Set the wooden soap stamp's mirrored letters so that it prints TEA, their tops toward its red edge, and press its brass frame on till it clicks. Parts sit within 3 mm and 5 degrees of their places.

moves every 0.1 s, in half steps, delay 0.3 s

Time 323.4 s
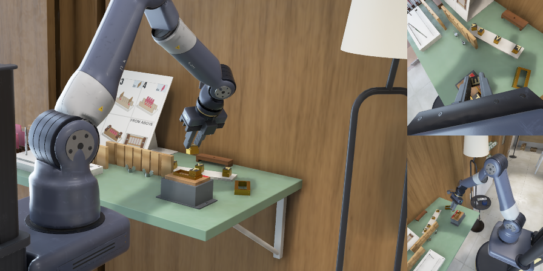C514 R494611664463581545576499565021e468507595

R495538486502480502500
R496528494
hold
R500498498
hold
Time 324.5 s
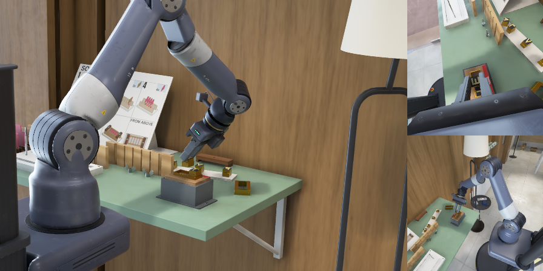C514 R492619658450579536557499582021e476514600

R500514498
R500512496
R502510496
hold
hold
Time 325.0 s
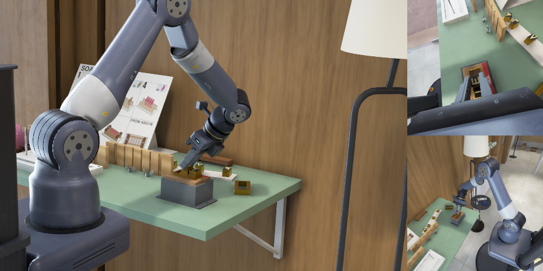C514 R492625658449578535556500583021e479517601

hold
R500502498500500500511
hold
hold
hold
R498488500
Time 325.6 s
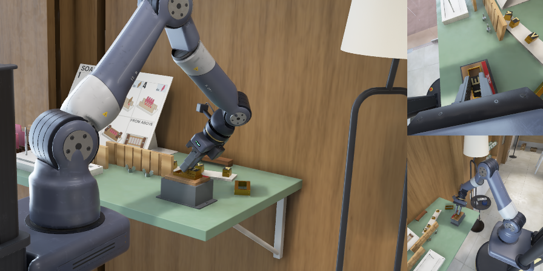C514 R493626658449578535556500583028e480517602

R498466504500502498500
R491458526500508498500
R477476569500520500500
R465494608500532500500
R458506626498536500500
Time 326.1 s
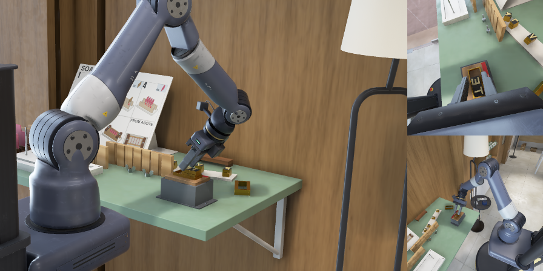C514 R493621659450579536557499582032e476514600

R455508634500538500496
R457508634500540498500
R457508630500540498500
R457508630500540500500
R460514626500538500500
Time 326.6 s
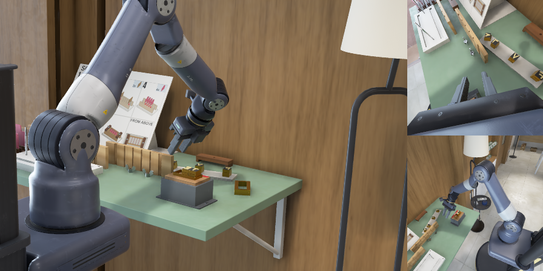C514 R482621690462579548579500561028e467518614

R462526616500534500500
R469536591500528498500
R483544551502516498500
R495536520502508500500
R502518504
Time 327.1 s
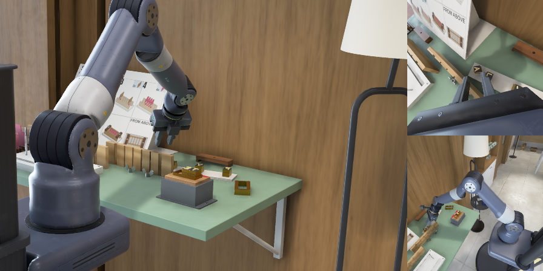C514 R472626723480580557595501532028e458528629

hold
hold
R502510498500500500503
R504522500500502500500
R504530500
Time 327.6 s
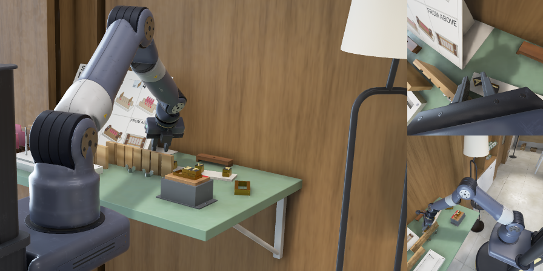C514 R470632728484580558596500527028e457532633

R502526500
R500520498
R500514498
hold
hold
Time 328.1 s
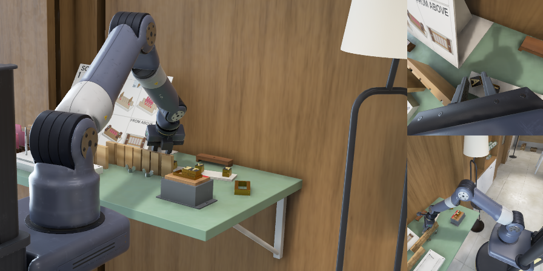C514 R471639729484580558597500526031e458536635

R500496498502500500469
hold
hold
hold
hold
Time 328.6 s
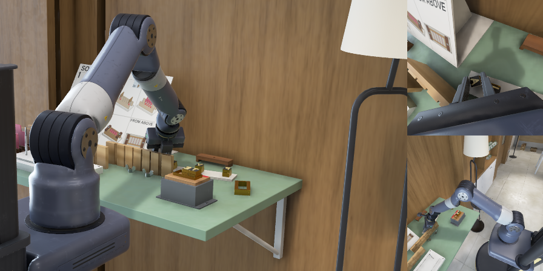C514 R471640729484579559597500526021e459537635

hold
R500478498
R500456496
R503432484500496498500
R507420470500492500500
R515426443500484500500
R522440417500476500500
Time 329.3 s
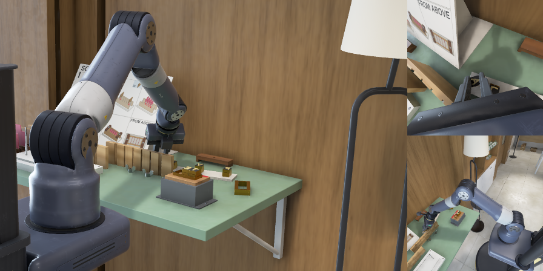C514 R471632728484579559596500527021e458531632

R527462397500468502500
R530478383500464502500
R530490379500464500500
R530492375500462500500
R530494375500462500500
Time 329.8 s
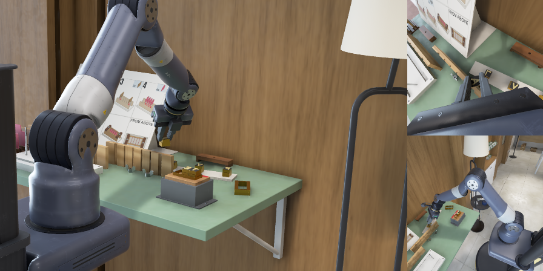C514 R476619708472579554589500545021e462518617

R530494377500462500500
R528494383498464502500
R525496397498468502500
R518502425500476500500
R510508450500484500500
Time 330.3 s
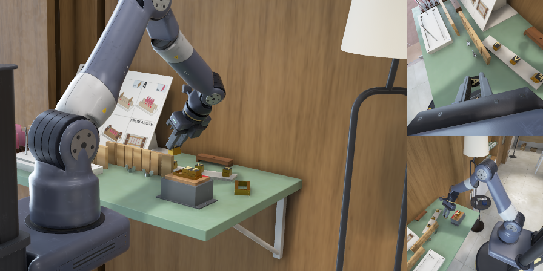C514 R485617673455579541567500575021e470513604

R505508474
hold
hold
hold
hold
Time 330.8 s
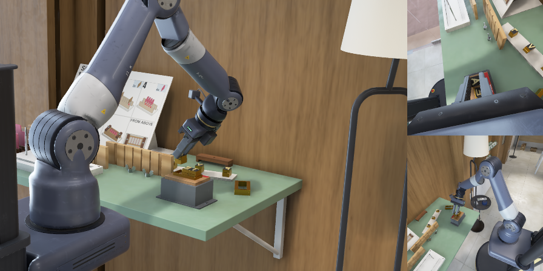C514 R488618661450579535557500582021e473512600

hold
R498500500
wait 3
R498508498500498500500
R498518498
R500524498
R500522498500500498500
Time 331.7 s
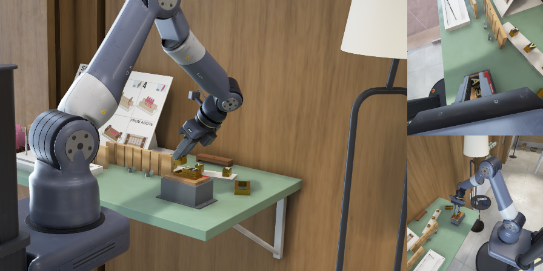C514 R488618662450579535557500582021e473513601

R500518498
R500514498
R500512498
R500510498
R500504498
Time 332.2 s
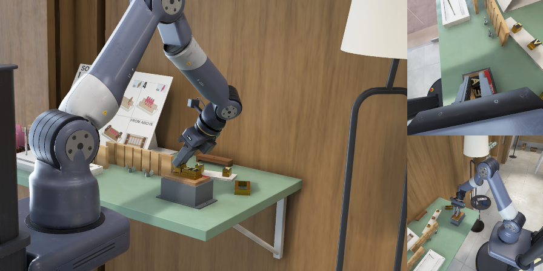C514 R488625661450580534556500583021e475515603

hold
hold
R500502498500500500511
hold
hold
hold
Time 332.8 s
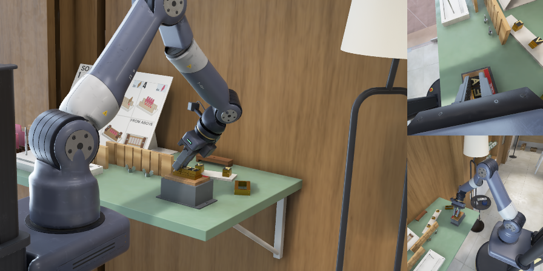C514 R488626661450579534556500583024e476516603

R498488500
R500466500
R520460509500514500500
R555472523500536500500
R582498536500554500500
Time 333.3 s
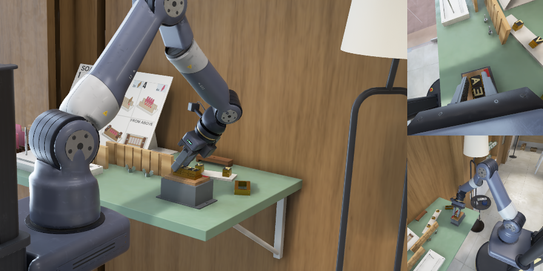C514 R488624661450579534556500583032e475515602

R596524543500562500500
R600538545502566500524
R602542543502568500500
R602544543500568500500
R598542543500566498500
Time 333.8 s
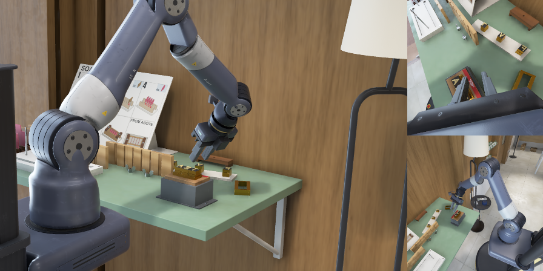C514 R506623670467579551584500553032e480518602

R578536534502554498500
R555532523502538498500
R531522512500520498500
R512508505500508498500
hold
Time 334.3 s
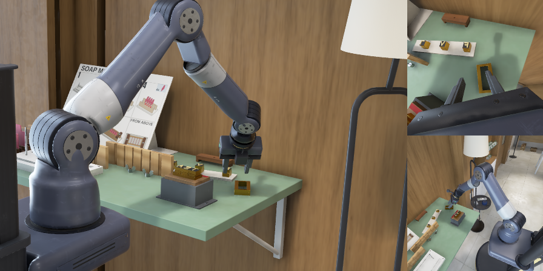C514 R532635681501579562600501498056e487527608

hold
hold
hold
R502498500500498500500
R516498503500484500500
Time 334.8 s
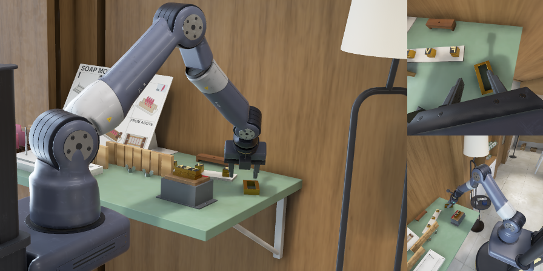C514 R533636682503579562600500494056e487528609

R530498505500468500500
R546498510500452500500
R554500511500444500500
R548504508498452500500
R534508504500464500500
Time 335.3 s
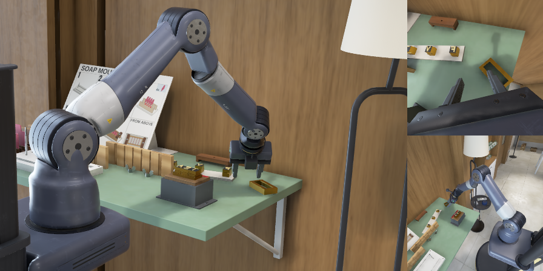C514 R538636683493579561599500511056e493536609

R518504503500480500500
hold
hold
hold
R498518498502498500500
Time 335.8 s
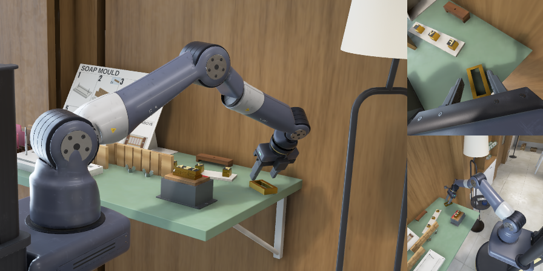C514 R547637685474580554590500543056e502550611

R498536498502496500500
R498538500
R500522500
R498510498
hold
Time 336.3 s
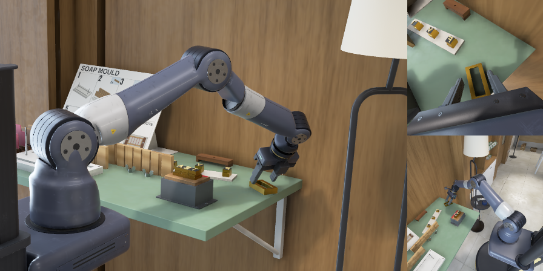C514 R547643685473579555589500545056e503554611

hold
R498498500500500500460
R498498500500500500460
R500498498500500500460
R500498498500500500460
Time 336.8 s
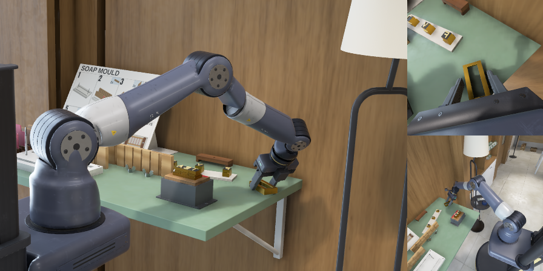C514 R547645685473579555590500545054e503555612

R500498498500500500490
R498498498500500500490
R498498498500500500490
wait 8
R498478500
R492458496500498500500
R467444484500492498500
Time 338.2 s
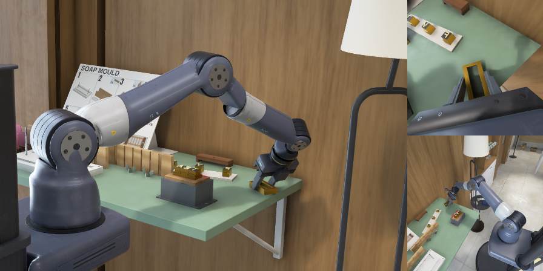C514 R547645685473579555589500545044e503555612

R437444469500484500500
R412444456500476500500
R399452447500472500500
R393456447500470502500
R391456446500470502500
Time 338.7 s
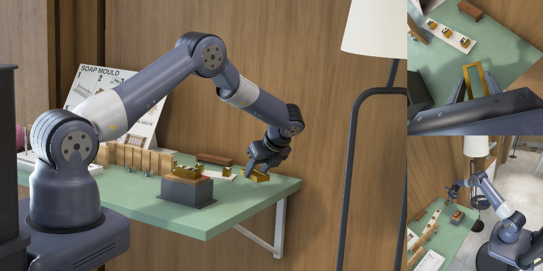C514 R535632679468579552584499554044e497539608

R391456444500470502500
R393458445500470500500
R398462449500472500500
R412472456498474502500
R438492467498482502500
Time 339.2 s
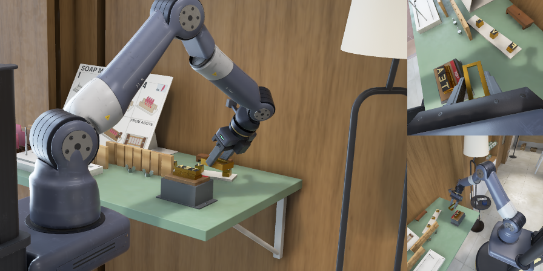C514 R504620664454579540565499576044e483520602

R465512480500490502500
R484514491
R494504496500498500500
hold
R500498498
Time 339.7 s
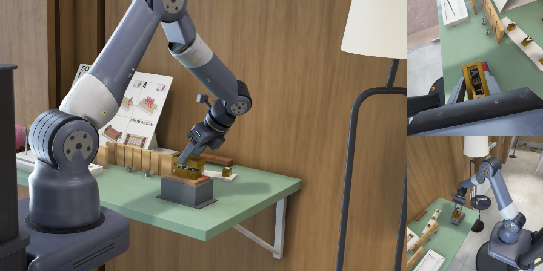C514 R493620658449579534556500583044e476514600

hold
hold
hold
R500500498
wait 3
R500508500
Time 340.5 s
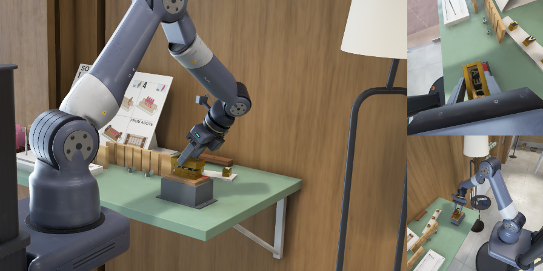C514 R493621658449579534556500583044e477514600

R498518502
R498522502
R498520498
R498518498
R500514498
R500512498
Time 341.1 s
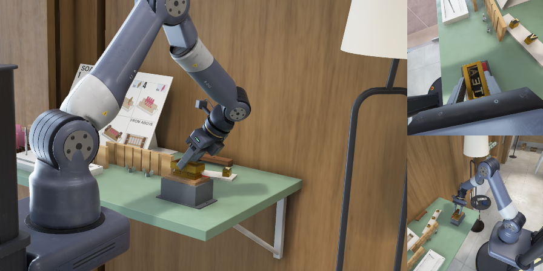C514 R492625658449579534556500583044e478516602

R500510498
hold
hold
R498508498
R498514498
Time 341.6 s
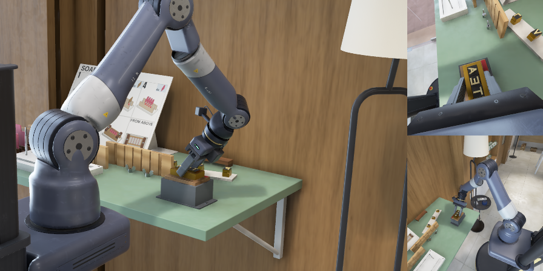C514 R492628658449579534556500583044e480518603

R498520498
R498524498
R498524498
hold
hold
R498516498
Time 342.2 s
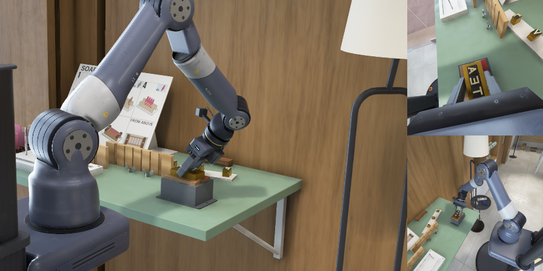C514 R493629658449578535556500583044e481519603

R498508498
R498500498
R498492498
R498490498
R500490498
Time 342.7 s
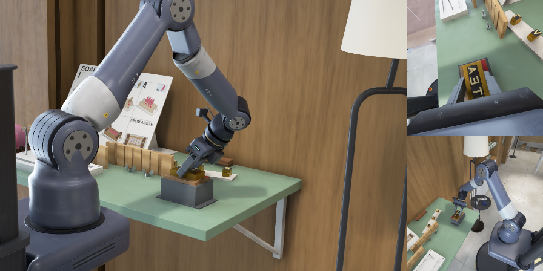C514 R493629658449578535556500583044e480519603

hold
hold
hold
R500500498
R498506498502500500512
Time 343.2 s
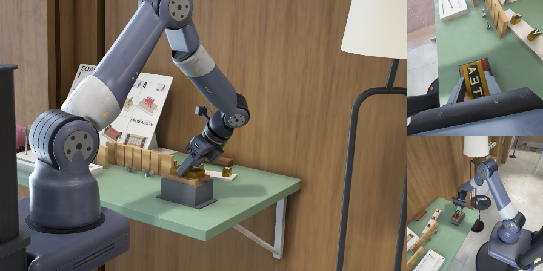C514 R493628658450579534556500583044e479518602

hold
hold
R500500498
R500498498500500500512
R500480498
R500458498
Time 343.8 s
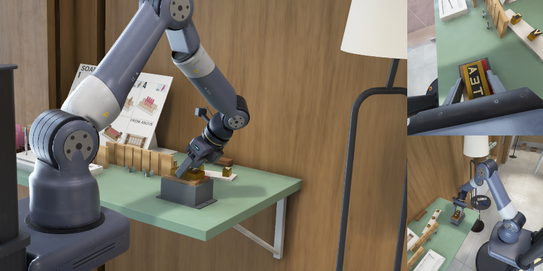C514 R492628658450579535556500583056e480518603

R508434492
R521418485
R531414478
R537420474
R533438478
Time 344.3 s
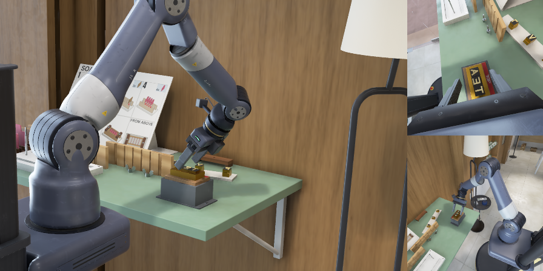C514 R494618657450579535556500583068e475512597

R521460485
R510478493
hold
hold
hold
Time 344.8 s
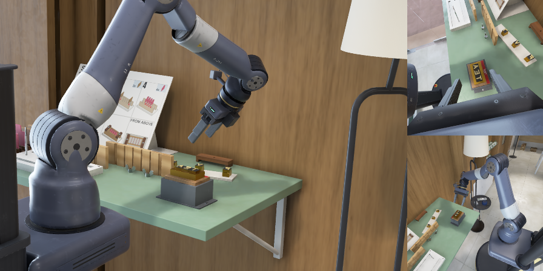C514 R502601652450579535556500583068e473509591

hold
hold
hold
hold
hold
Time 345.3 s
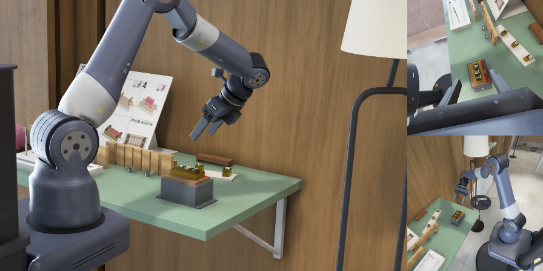C514 R502601652450579534556500583068e473509591

hold
hold
hold
hold
hold
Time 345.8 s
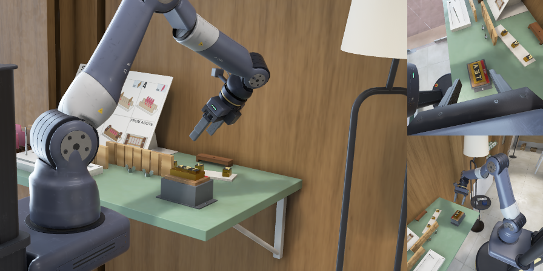C514 R502601652450579535556500583068e473509591

done
